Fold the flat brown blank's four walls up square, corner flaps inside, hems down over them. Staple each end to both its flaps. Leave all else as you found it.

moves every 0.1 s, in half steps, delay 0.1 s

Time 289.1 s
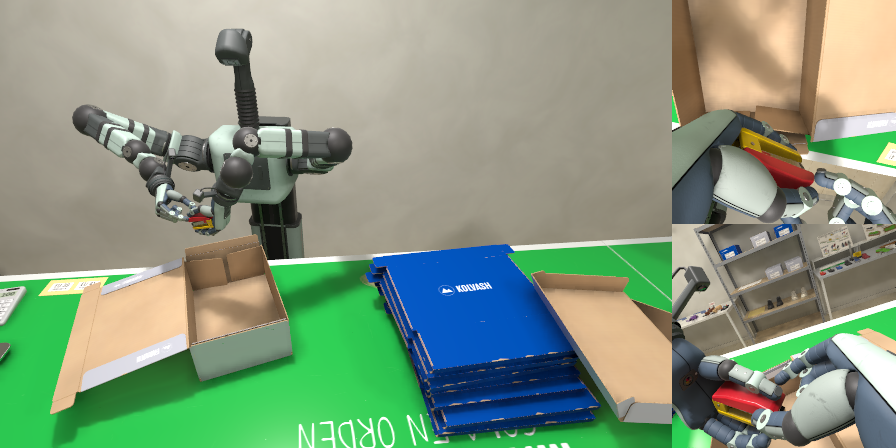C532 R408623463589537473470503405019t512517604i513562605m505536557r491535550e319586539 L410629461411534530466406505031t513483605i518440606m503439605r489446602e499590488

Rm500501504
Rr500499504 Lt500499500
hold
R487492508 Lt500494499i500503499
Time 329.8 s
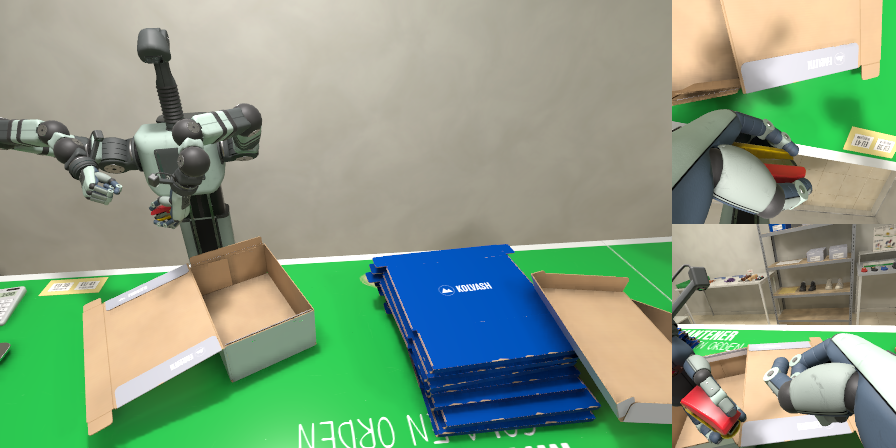C532 R367614469584554502502500400000t529555586i518536554m504534554r492531550e263589521 L383628469410534528469406515026t512475603i520441605m503433605r487442602e436584526

Rt492458520i499521548m501502505r500501503
Rt490448514i497552541m501501506r500501504
Rt489459506i499552520m500502507
Rt490472498i496534501r500502503
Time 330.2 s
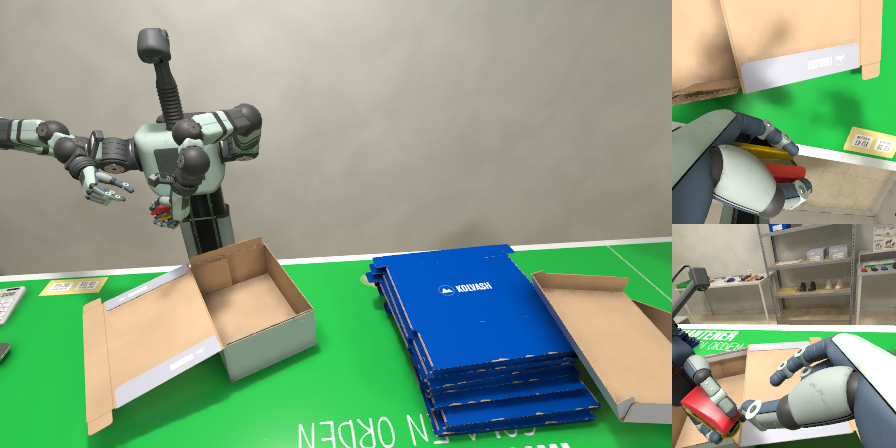C532 R367614469584554502502500400028t522510607i516567607m505535559r492532553e263589521 L383628469410534528469406515026t512475603i520441605m503433605r487442602e436584526

Rt493486497i497513497
Rt496492497
Rt498496499i499502499r500500501
hold
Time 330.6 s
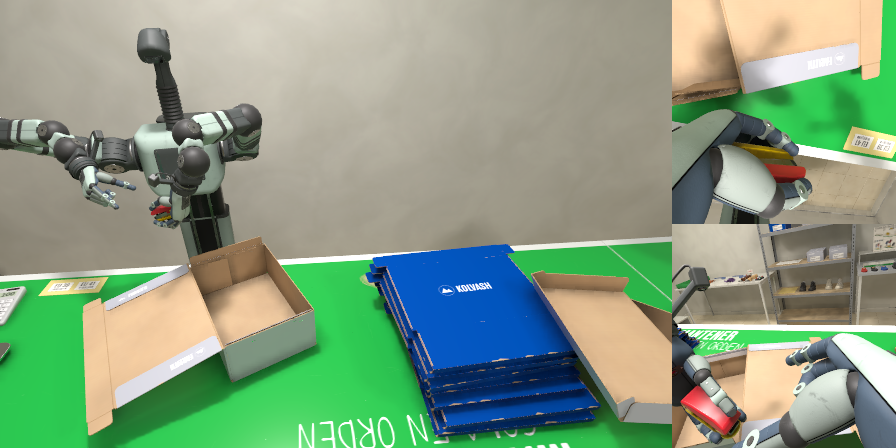C532 R367614469584554502502500400059t513491604i513588604m505537563r492534555e263589521 L383628469410534528469406515026t512475603i520441605m503433605r487442602e436584526

hold
hold
Lr502501500
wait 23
R503500505498500500500t500503501i500498501
R511510508495504493500t500508501i500491501
R518520514493510484500t500511501i500488501
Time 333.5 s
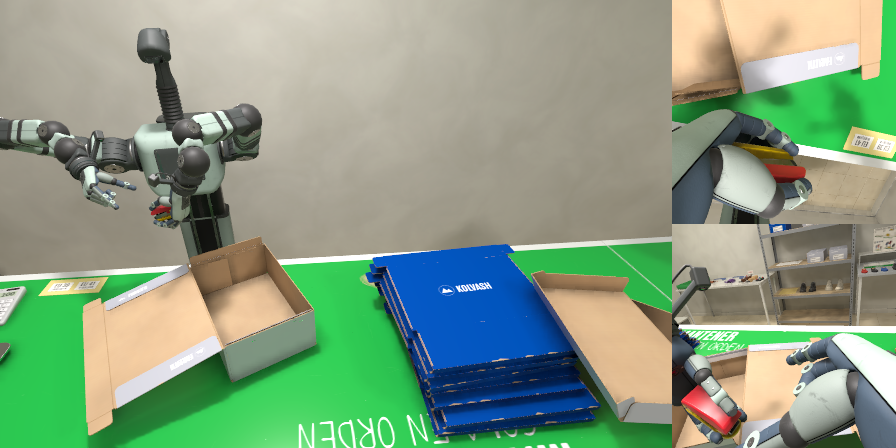C532 R368615469585552500501499400056t513493604i513586605m505537563r492534556e263590521 L383628469410534528469406515026t512475603i520441605m503433605r487442602e436584526

R519524516490512480500t500512500i500487500
R519524516490510480500t500511500i500489500
R521524517490510480500t500505500i500494500e508528473
R521524517489510482500t500505500i500496500
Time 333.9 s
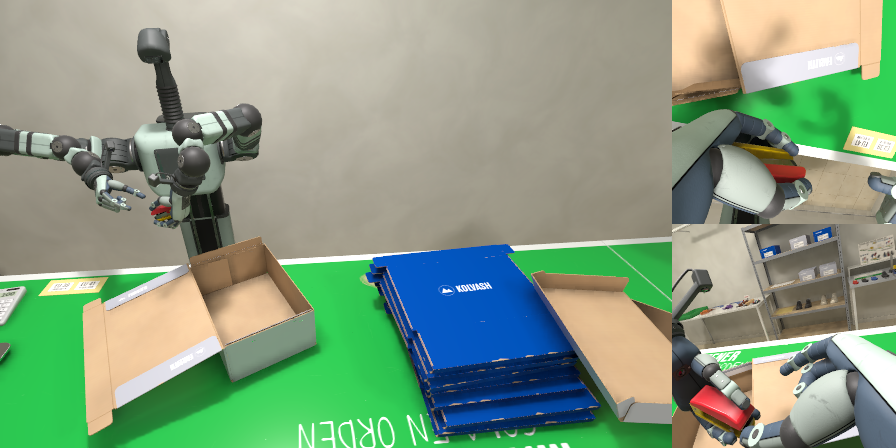C532 R371619472591540491493493400036t513505604i513571605m505537563r492534556e263593519 L383628469410534528469406515026t512475603i520441605m503433605r487442602e436584526

R522518511494506489500t500504500i500497500
R526510503t501512499i501489499m500500498r500500498
R529506500t500501500i500499500m500500499r499500500
R529508500t500499500r500500501
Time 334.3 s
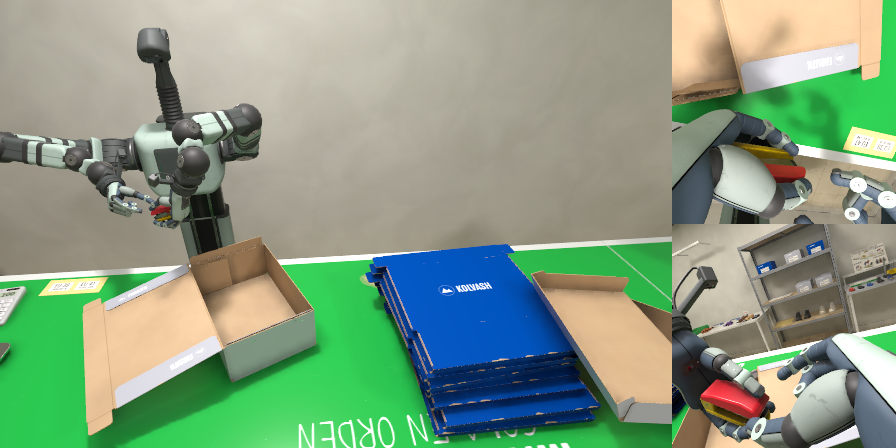C532 R376622472593533486489490401025t513513604i513564605m505537562r492534555e267596513 L383628469410534528469406515026t512475603i520441605m503433605r487442602e436584526

R527508499m500500501r500500501
R522506500
R514504501
hold
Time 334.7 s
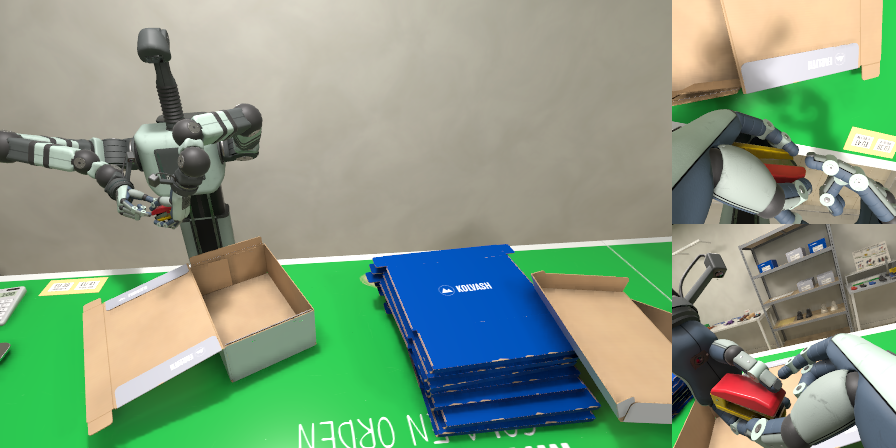C532 R382624472593533486489490401030t513510604i513568605m505537562r492534556e273594509 L383628469410534528469406515026t512475603i520441605m503433605r487442602e436584526

hold
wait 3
R500496502
hold
hold
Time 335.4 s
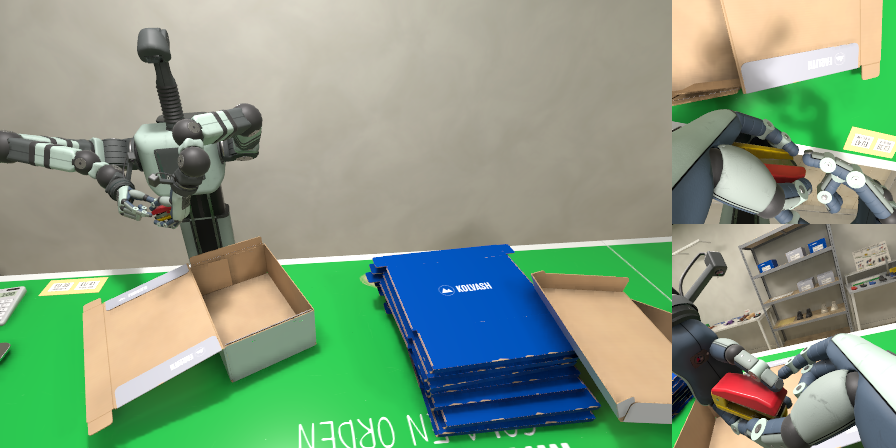C532 R382624472593533486489490401030t513510604i513568605m505537562r492534556e273594509 L383628469410534528469406515026t512475603i520441605m503433605r487442602e436584526

hold
R501500504t500502500i500498500
R503502505t500508500i500493500m500500499r500500499
Rt500502500i500499500m501500500r500500499
Rt500504500i500497500r500501500
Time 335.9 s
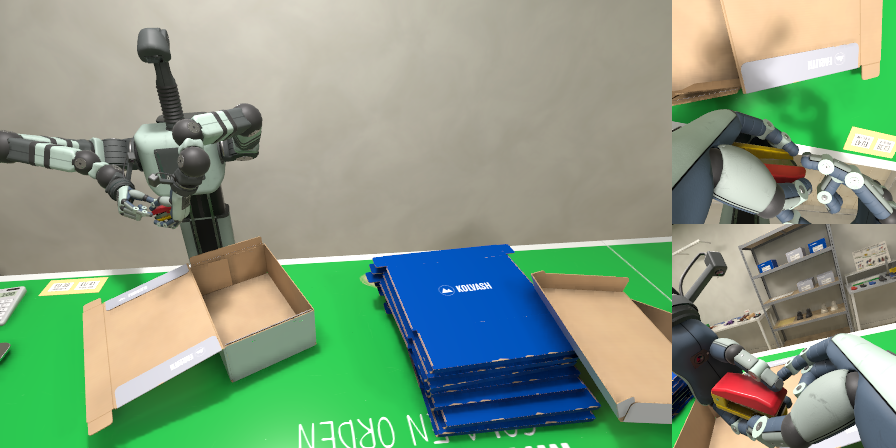C532 R382625472593533486489490401024t513514604i513564605m505537562r492534555e273594509 L383628469410534528469406515026t512475603i520441605m503433605r487442602e436584526

Rt500504500i500496500r500500501
Ri500496500
Rt500504500i500496500m499500500
Rt500504500i500496500
Rt500504500i500496500
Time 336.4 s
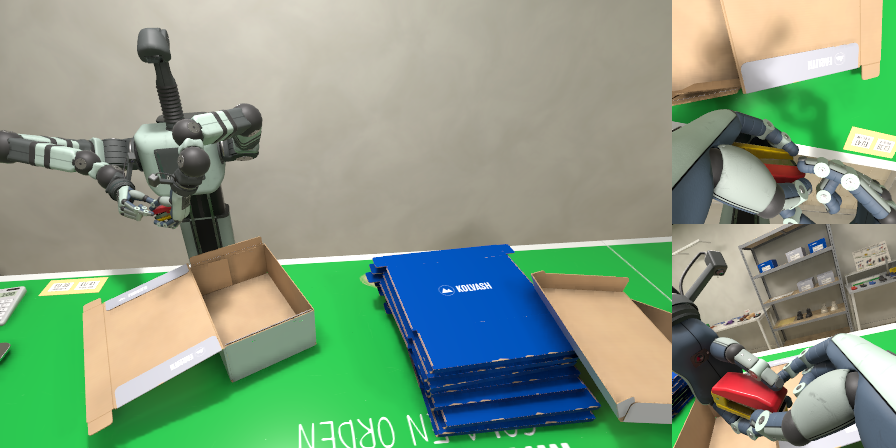C532 R382625472593533486489490401018t513518604i513560605m506537562r492534556e273594509 L383628469410534528469406515026t512475603i520441605m503433605r487442602e436584526

Rt500504500i500496500
Rt500504500i500501500
Rt500502500
Rt500508498i501491498m500500499r500500499
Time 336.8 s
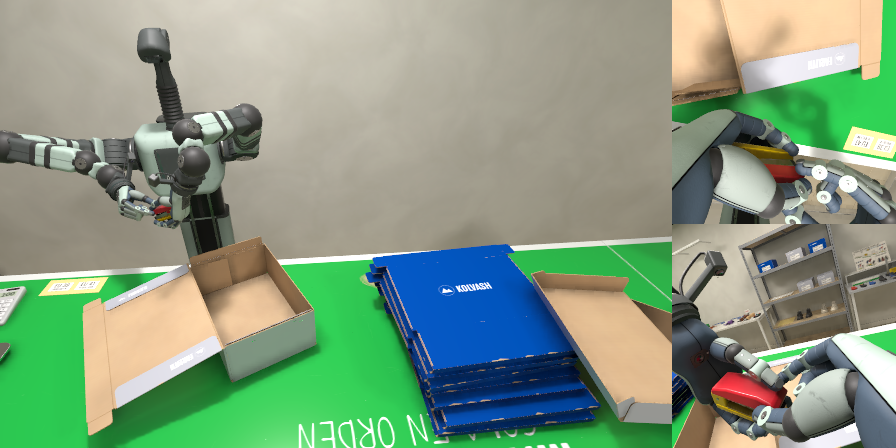C532 R382625472593533486489490401013t513522605i513558605m505536562r492534556e273594509 L383628469410534528469406515026t512475603i520441605m503433605r487442602e436584526

Rt501514496i502485496m500500497r500500497
Rt501511497i501488497
Rm500500497r500500497
Rt501511497i501489497m500500497r500500498
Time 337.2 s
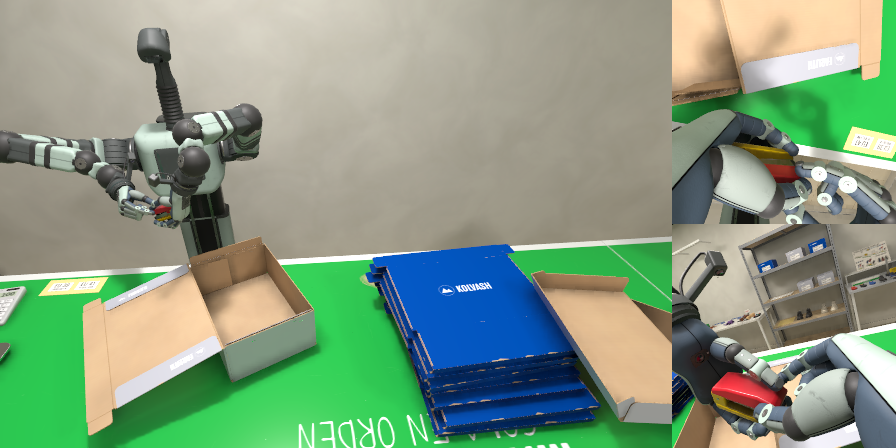C532 R382625472593533486489490401011t513524604i513557605m505537560r492534554e273594509 L383628469410534528469406515026t512475603i520441605m503433605r487442602e436584526

Rt500512496i501488497r500500498
Rm500500497r500500498
Rt501513496i502487496r500500498
Ri502486496m500500498r500500498 Lt501497499i498504499r501501500
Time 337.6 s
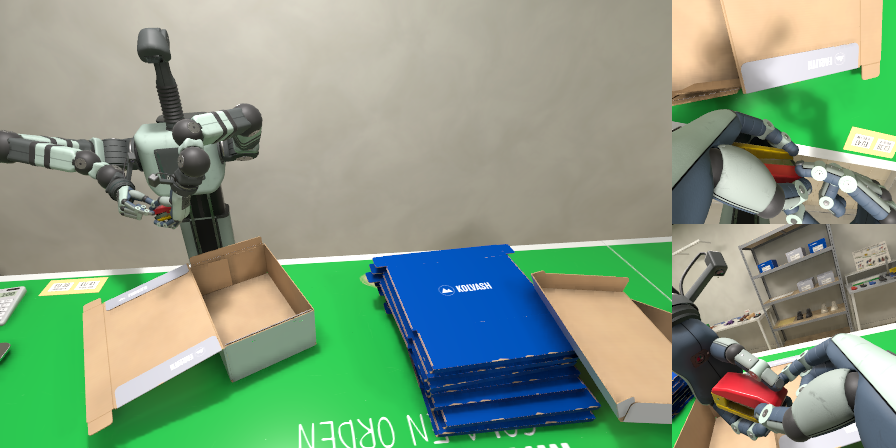C532 R382625472593533486489490401010t513524604i513557605m505537556r492534551e273594509 L383628469410534528469406515026t512475603i520441605m503433605r487442602e436584526

Rt501514496m500500498r500501498 Lt500499500i499501500m500501500r501500500
Rt501515496i502486496r500501498 Lt500501500i500499500m500499500r500499500
Ri502485496m500501498
Rt501516495r500501499 Lt500501500r500499500
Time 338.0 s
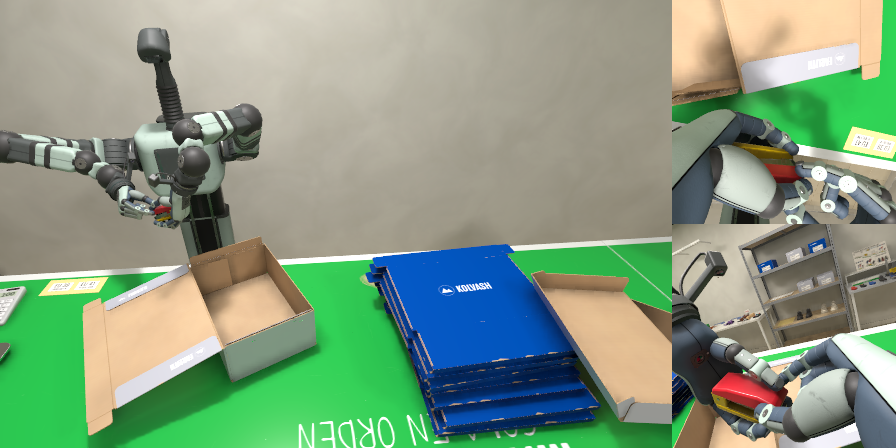C532 R382625472593533486489490401010t513524604i513556605m505537554r492535548e273594509 L383628469410534528469406515029t512476604i521439605m503431605r486441602e436584526

Ri502484495r500501499 Lt500501500i499500500m500500499r501499500
Lt500503500i499498500m500498500r501497500
Rt502517495i503483495r500501499 Lt500510501i499493500m500494500r500492500
Rt502519493i503481493 Lt500514501i497489499m500491500r503488500
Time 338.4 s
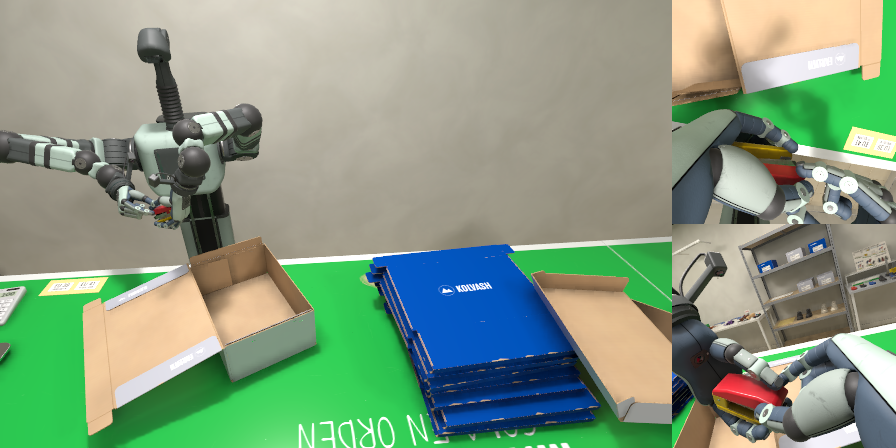C532 R382625472593533486489490401011t513524604i512556605m505538553r492536547e273594509 L383628469410534528469406515033t512478604i521437606m503429605r486438602e436584526

Rt502522492i503478492 Lt500516501i496486499m501488500r503485499
Rt503524491i504477491 Lt500512500i495488499m501489500r504484499
Lt500508500i495491499m501492500r504487499
L501504504i494495499m500496499r505491499
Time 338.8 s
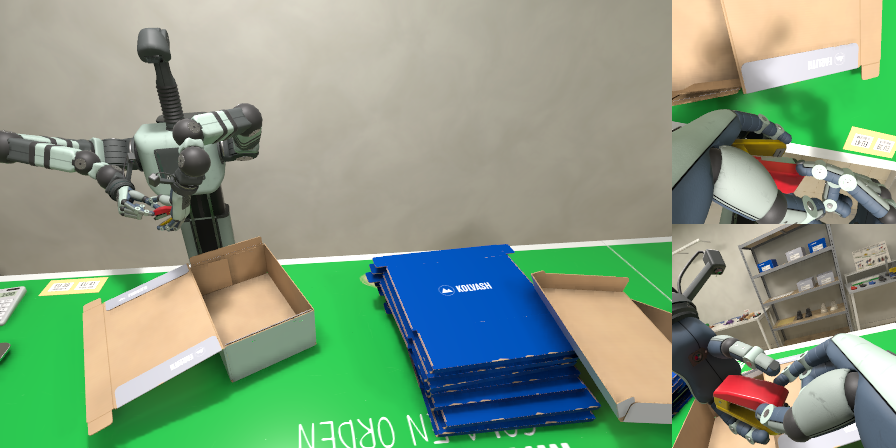C532 R382625472593533486489491401010t512524604i512556605m505538553r492536547e273594509 L383627469410534528469406515063t512494605i520422605m504415605r486424602e436584526

L503510505m500502500r505497499
L507514506500498500500i500504501m500505501r504501500
L507512506i503505501m500506501r500505501
Li503505501m500505500r498507501
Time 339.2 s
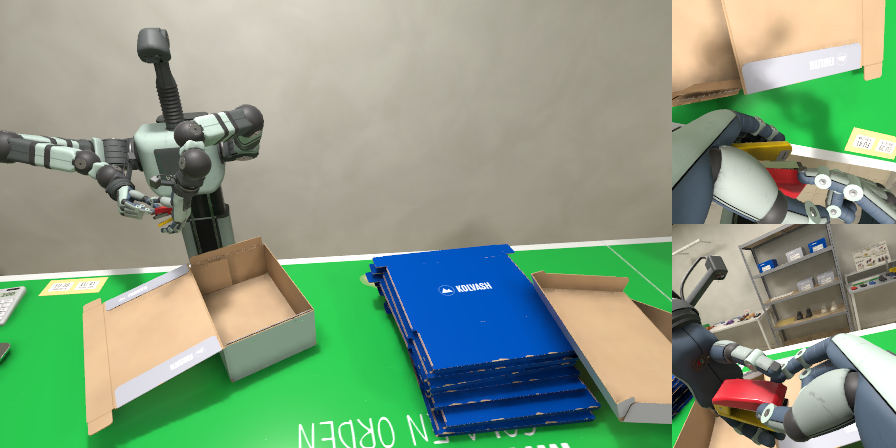C532 R382625472593533486489490401010t511525604i516556605m505538553r492536547e273594509 L383629469410534528469406515070t512498605i515418604m504414605r493415601e438585526

Lm499504500r497506501
Rt506523491 Lm499503500
Li500502500m500501500r499502500
L501502506496488499500t500498500i500503500m500504500r499503500
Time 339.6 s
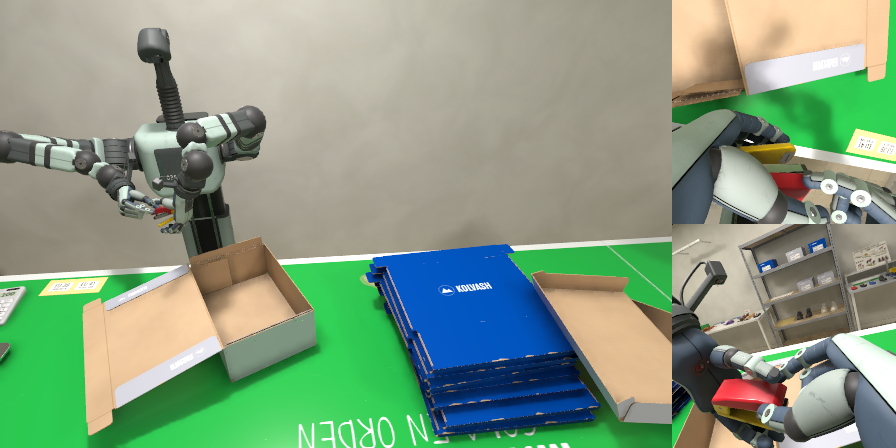C532 R382625472593533486489490401009t511525604i516556605m505538553r492536547e273594509 L384630469410534527469406515065t512498605i518423605m503419605r490422602e439585526

L505502507492476500500i500502500m500505500r500502500
L509502508492470500500
Rt507523491i501476490 L508500510492470500500t500498500i500502500m500500499
L504500509490470500500t500501500i500501500m500501500
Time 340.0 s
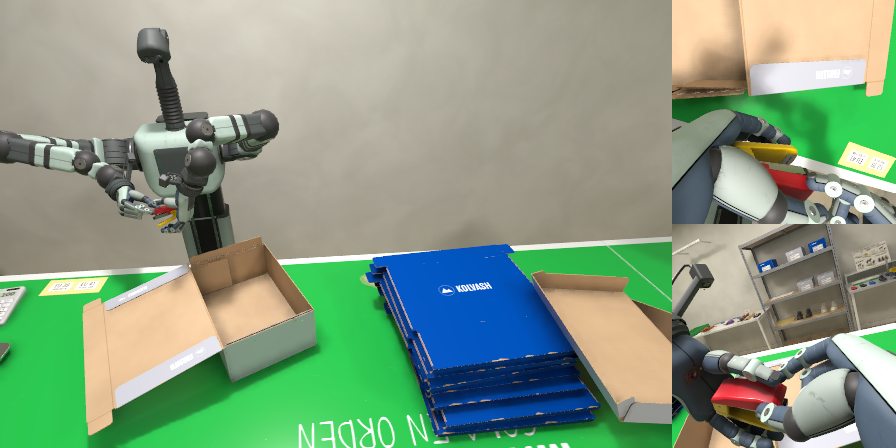C532 R382625472593533486489490401009t512525604i516556605m505538553r492536547e273594509 L384631469407535512467407515060t512497605i518425605m503424605r490425602e449589528

L503500507490472500500t501500500i500501500
Rt502523491i504478492 L501500504494484501500t500495500i500503500m500503500
L499500504498494502500t500502500i500499500m501500500
Rt499523491i504478491 L500500502t500501500m500501500
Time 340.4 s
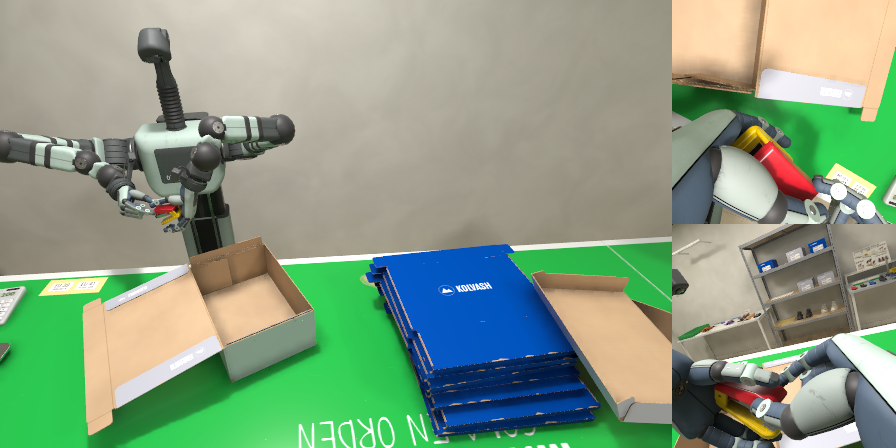C532 R382625472593533486489490401010t518524604i512555605m505538553r492536547e273594509 L385631469407535493464408515057t513496605i518427605m503425605r490425602e458593532

Lt500500499i500502500m500502500r500502500
Lt500495500i500507500m500506500r500505500
Lt500492500i500510500m500508500r500509500
Rt499523491i504477491 Lt500490500i500505500m500505500r500510500
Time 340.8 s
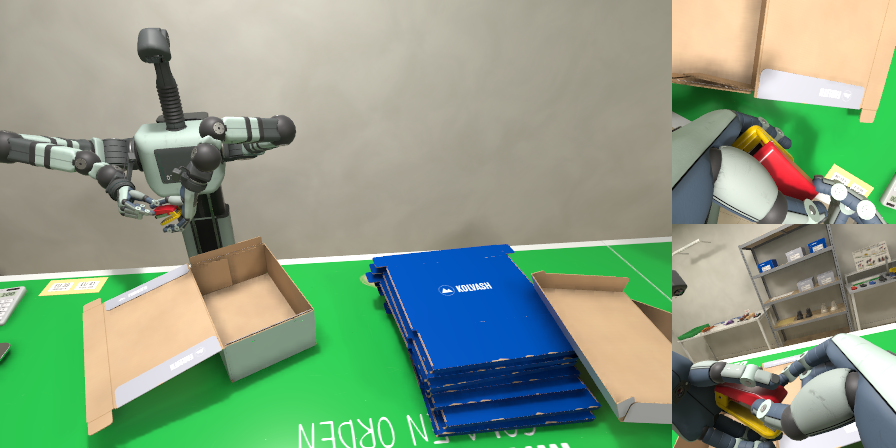C532 R382625472593533486489490401010t517525604i512556605m505538553r492536547e273594509 L385631469406534492465408515053t513494604i518429605m503428605r490427602e459594532

Lt500497500i500505500m500505500r500505500
Lt500501500i500501500m500501500r500505500
Lt500497500i500504500m500501500r500504500
Lt501495500
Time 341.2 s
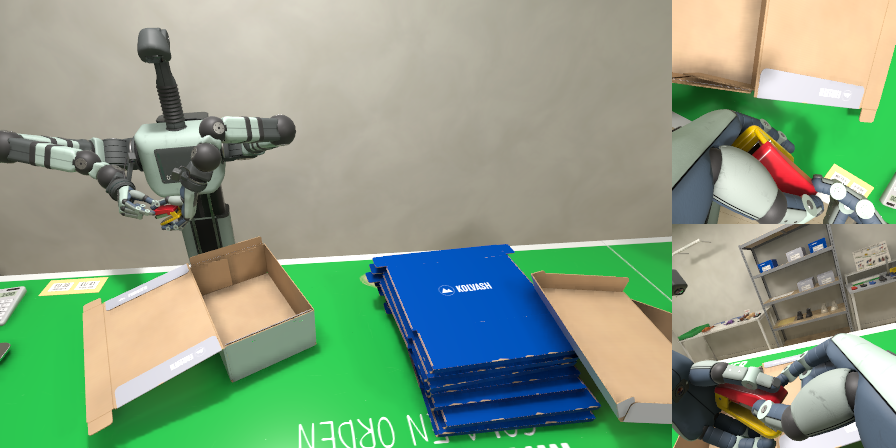C532 R382625472593533486489490401010t516525604i512556605m505538553r492536547e273594509 L385631469406534492465408515044t512491605i518435605m504434605r490436602e459594532

Rt498523491 Lt501494500m500501500r500503500
Lt500493499i500504499m500502499r500503500
hold
Lt500493499i500504499m500502500r500503500
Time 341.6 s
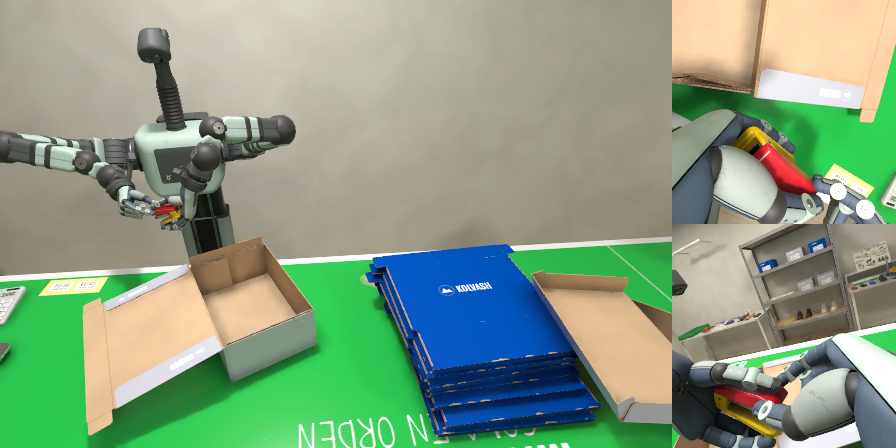C532 R382625472593533486489490401010t515525604i512556605m505538553r492536547e273594509 L385631469406534492465408515041t513489605i518437605m504435605r490439602e459594532

hold
Lr500501500
Li499503500
Lt500496500i499502500
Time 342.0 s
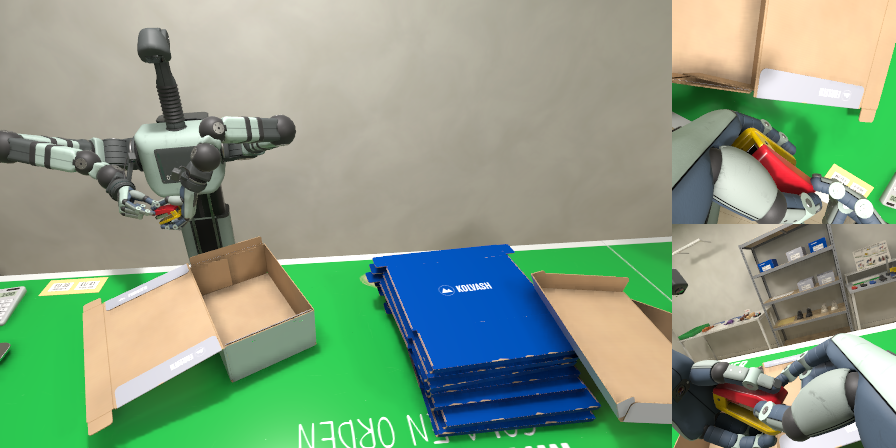C532 R382625472593533486489491401010t514525604i512556605m505538553r492536547e274594509 L385631469406534492465408515038t512488604i518438605m504437605r490441602e459594532

Lt500499500i500501500
L502500502502502500500t500501500i501500500m500499500r500499500
L499498504510506500500i501499500
L497496504516508501500t500500499i500499500m500498500r500499500
